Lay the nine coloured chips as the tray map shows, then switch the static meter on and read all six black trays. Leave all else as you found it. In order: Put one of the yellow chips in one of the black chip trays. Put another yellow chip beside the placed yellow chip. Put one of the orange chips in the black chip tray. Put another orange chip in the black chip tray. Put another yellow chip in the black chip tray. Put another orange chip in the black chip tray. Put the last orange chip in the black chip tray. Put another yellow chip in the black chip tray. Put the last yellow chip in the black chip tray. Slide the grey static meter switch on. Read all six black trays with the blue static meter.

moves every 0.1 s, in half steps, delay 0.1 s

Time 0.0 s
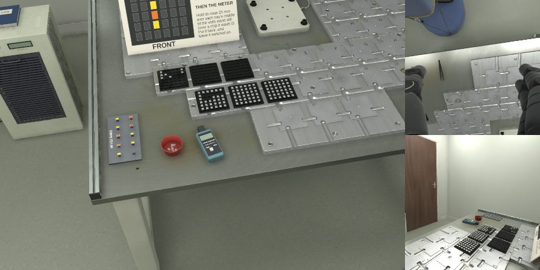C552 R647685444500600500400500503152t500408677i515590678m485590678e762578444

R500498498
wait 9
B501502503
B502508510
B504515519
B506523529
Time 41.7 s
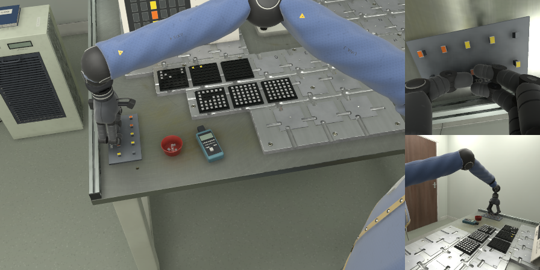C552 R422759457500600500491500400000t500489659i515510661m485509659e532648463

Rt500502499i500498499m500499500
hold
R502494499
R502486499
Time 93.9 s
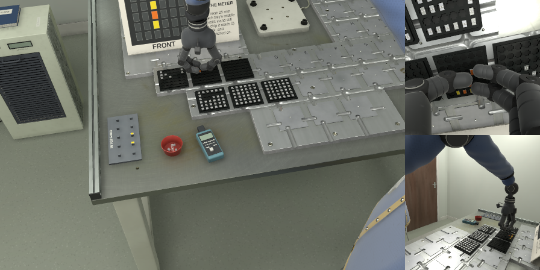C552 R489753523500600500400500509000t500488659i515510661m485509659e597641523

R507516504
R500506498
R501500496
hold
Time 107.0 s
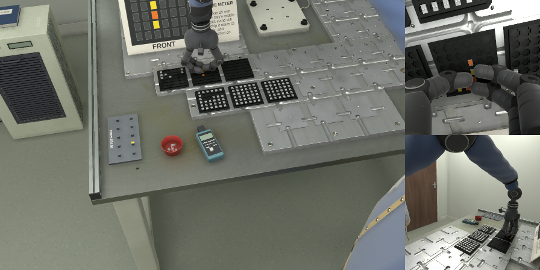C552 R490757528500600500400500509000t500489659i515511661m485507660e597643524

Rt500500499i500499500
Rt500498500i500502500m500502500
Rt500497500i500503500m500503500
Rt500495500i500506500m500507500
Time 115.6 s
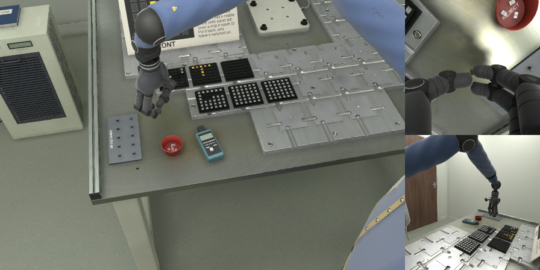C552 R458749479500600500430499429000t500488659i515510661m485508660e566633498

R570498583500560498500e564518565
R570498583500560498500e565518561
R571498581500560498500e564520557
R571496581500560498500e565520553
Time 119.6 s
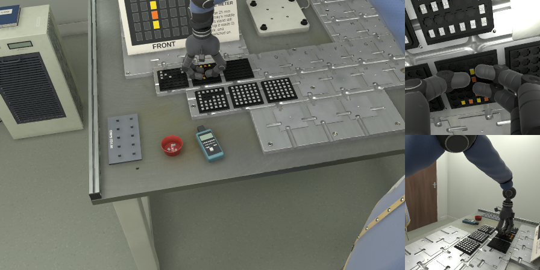C552 R491758521500600500400500509010t500483659i515516661m485514660e597644524

hold
hold
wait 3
R500484498
R500472498500498500500
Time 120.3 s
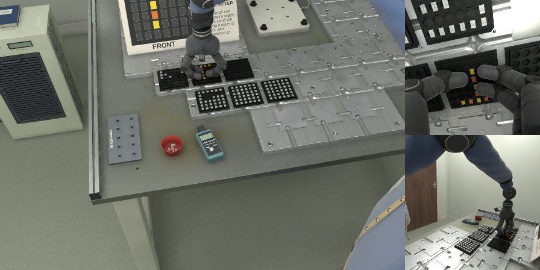C552 R491757521500600500400500509012t500482659i515517660m485516660e597643524

R500464498500490500500e502482492
R500460500500480500500e501476488
R501452502500474500500e501474488
R503450505500470500500e503474488
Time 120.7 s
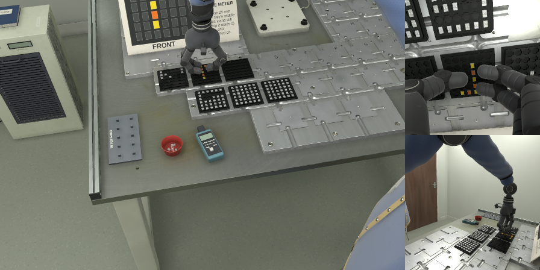C552 R491749521500600500400500496012t500482659i515517660m485516660e599638522

R503456505500474500500
R501470502500482500500
R500484500
R500492500
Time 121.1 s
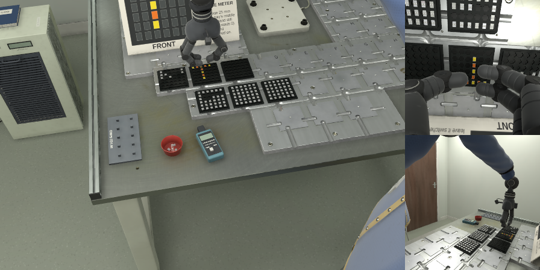C552 R492743522500600500402500483012t500481659i515517660m485516660e600634520

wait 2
Rm500501500
Rt500492508i500509508m500509508
Rt500470519i500531519m500531519
Rt500446520i500550520m500550520
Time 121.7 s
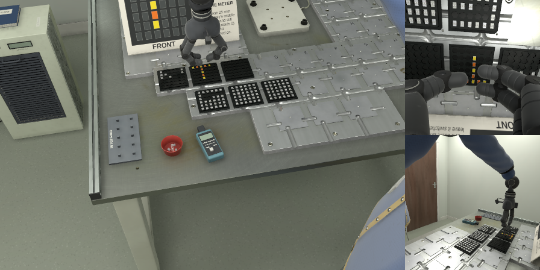C552 R492742523500600500401500483032t500472668i515527669m485527669e600634520

Rt500440510i500558510m500558510
Rt500458500
Rt500479496
Rt500491497i500512497m500512497
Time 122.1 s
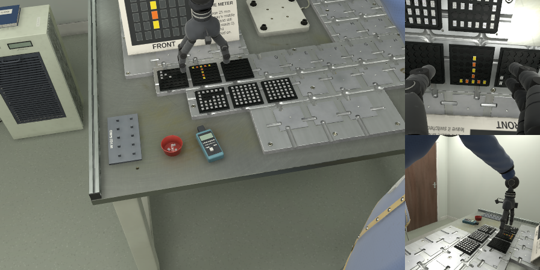C552 R492742523500600500401500483145t500414679i515582680m485582680e600634520

Rt500494498
R502496492500498500500t500502499i500498499m500498499
R502498474t500512500i500489500m500489500
R504498450500496500500i500489500m500488500
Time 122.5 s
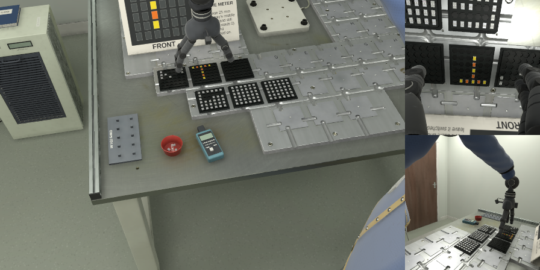C552 R492742522500600500402500482152t500411677i515586679m485586679e600634520

R506498419500494500500t500511499i500490499m500490499
R508500399500492500500t500508499i500490499m500490499e492492492
R509500389500490500500t500507500i500489500m500489500e487490486
R509500387500490500500t500506500i500488500m500488500e484494488
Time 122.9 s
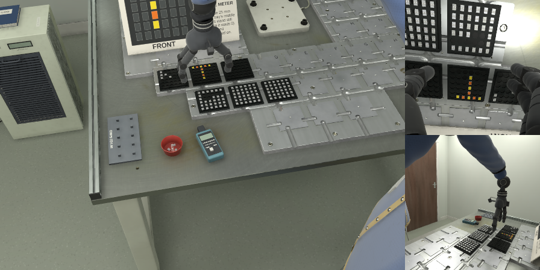C552 R493743502500600500403500477120t500426677i515570678m485569678e599631518

R509500387500492500500t500506500i500488500m500487500e480498489
R509500387498492500500t500507500i500488500m500488500e474498487
R510502385498492500500t500508500i500488500m500488500e471498485
R509502387498490500500t500509500i500488500m500488500e469498482
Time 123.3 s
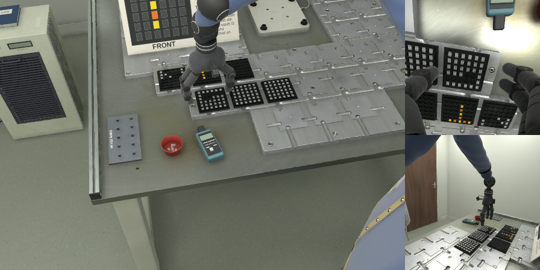C552 R495744478500600501404500471098t500434677i515555678m485555678e594629515

R507500386498490500500t500509500i500489500m500489500e464498479
R509500389498492500500t500509500i500495500m500495500e463498476
R508500393498492500500t500510500i500496500m500497500e463498476
R507502405498492500500t500509500e464500479
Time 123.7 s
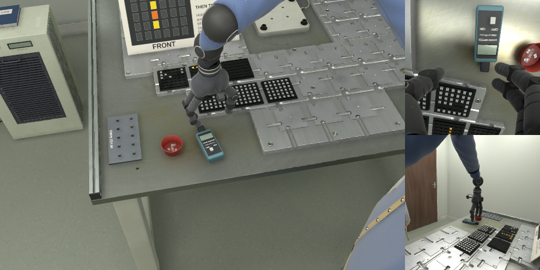C552 R497744458500600501406500465079t500444677i515546678m485546678e587628509

R506500427t500500499i500499500e473502485
R504500451t500500499i500497500m500497500e482504491
R504498474t500503500i500499500m500499500
hold
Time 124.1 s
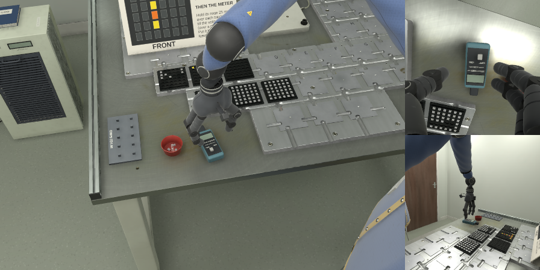C552 R498745444500600501407500463073t500448676i515544678m485544678e582627506

Rt500505501
Rt500502500i500499500m500499500
hold
Rt500501500i500501500m500501500
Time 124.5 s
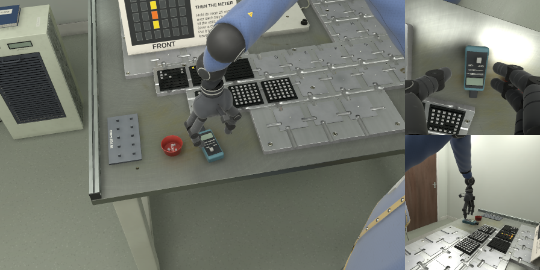C552 R498745444500600500407500463067t500454677i515544678m485544678e582627506

Rt500501500i500501500m500501500
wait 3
R504510499
R510522502
R514526503
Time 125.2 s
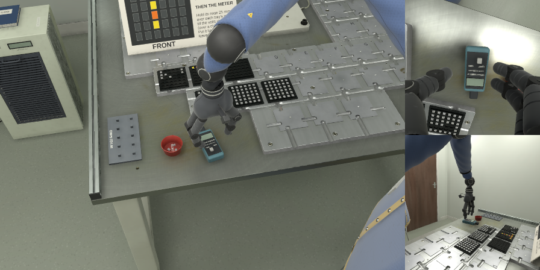C552 R499747445500600500407500463067t500454677i515544678m485544678e582629507

R512524503500502500500
R508520500
R505516497
R507508498
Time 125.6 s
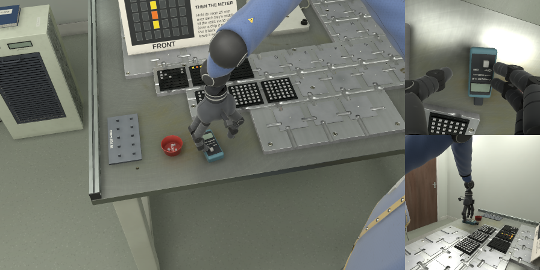C552 R501752445500600500407500464067t500454677i515544678m485544678e582632509

R510502500
R512498503
R512498503
R512498501
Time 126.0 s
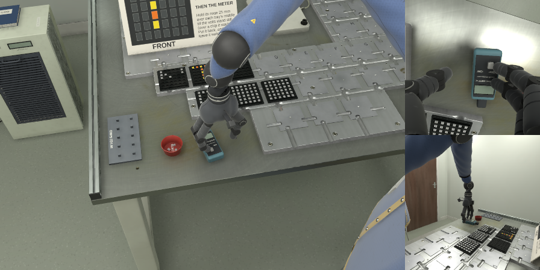C552 R503753446500600500407500464068t500454677i515545678m485544678e584632511

R512498501e509498504
R510500500i500499500
R510500500
hold
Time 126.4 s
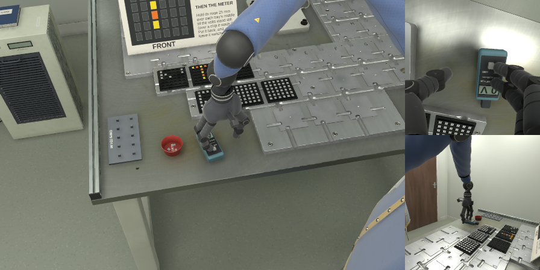C552 R505753447500600500407500464068t500454677i515545678m485544678e586632512

hold
R500498498
hold
Ri500498500
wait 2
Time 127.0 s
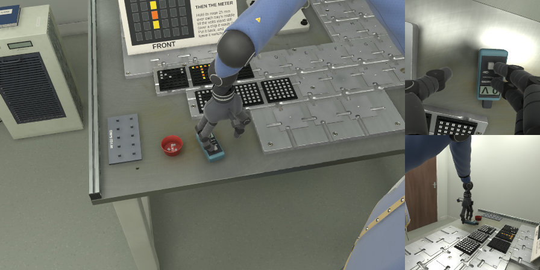C552 R505753447500600500407500464068t500454677i515544678m485544678e586632512

hold
hold
R502500499
hold
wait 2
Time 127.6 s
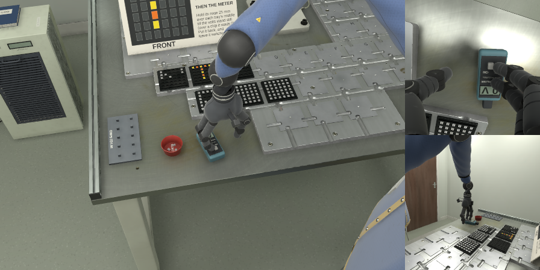C552 R506753447500600500407500463068t500454677i515544678m485544678e586632512

R491494494500496500500
R480488491500494500500
R468486486
R465488485i500501500
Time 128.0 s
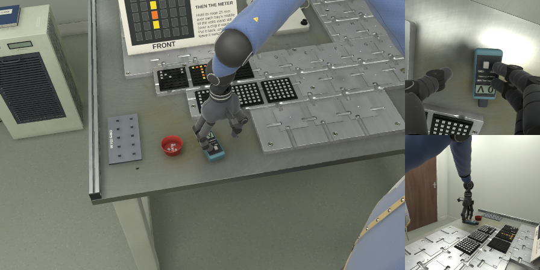C552 R501751446500600500408500461067t500454677i515543678m485544678e583631510

R470492488
R478498490
R489506493
R497514497
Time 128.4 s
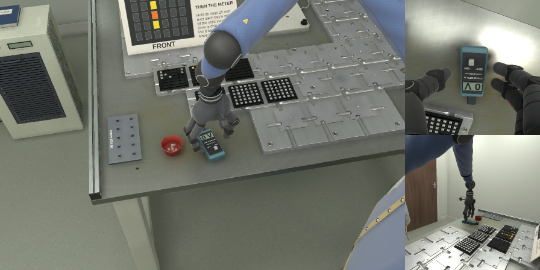C552 R497752445500600500408500461067t500454677i515544678m485544678e579632507

R500518498e494508501
R500520498
R501518496
R500516498
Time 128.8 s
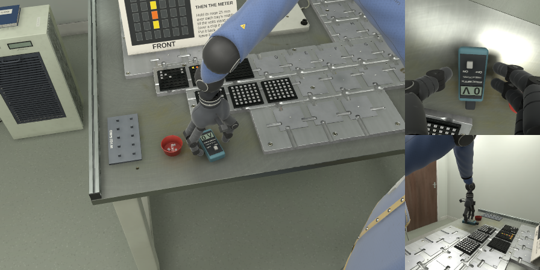C552 R497756444500600500408500461067t500454677i515544678m485544678e578633508

R500512498500498500500
R500508498
hold
hold
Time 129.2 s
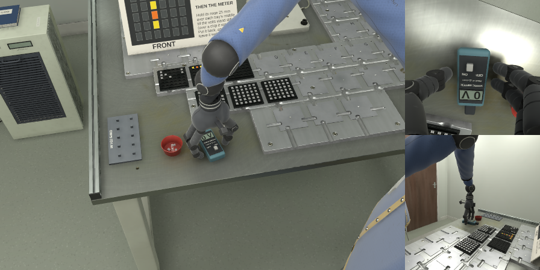C552 R497758445500600500408500460067t500454677i515544678m485544678e577635508

hold
Rt500505500i500495500m500495500
hold
Rt500505500i500495500m500495500
Rt500505500i500495500m500495500
Rt500505500i500495500m500495500
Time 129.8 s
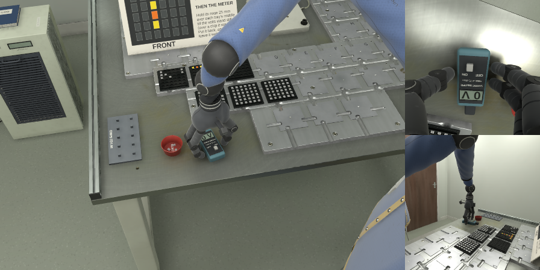C552 R497758445500600500408500460057t500459677i515539678m485539678e577635508

Rt500505500i500495500m500495500
Rt500505500i500495500m500495500
Rt500501500i500495500m500495500
Rt500504499i500497499m500497499
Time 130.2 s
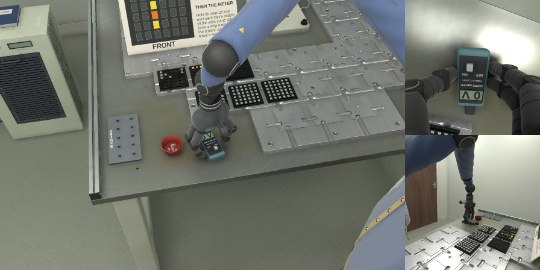C552 R497758445500600500408500460048t500463677i515534678m485534678e577635508

Rt500512497i500492498m500492498
Rt500520494i500487496m500487496
Rt500521494i500485496m500486496
R501494496i500484496m500485496
R501488496
R500482498
R500476498
